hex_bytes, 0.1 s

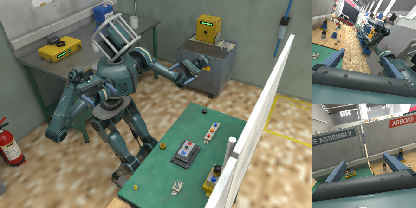R -241 653 862, 72 7 -69, -69 -4 -72, 110. L 97 753 1165, -77 7 -64, -63 -30 72, 110. Base. Camera 2007, -2 63 78, 100 3 0

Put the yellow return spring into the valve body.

8008008008008008000008008008008008008000008877687D7
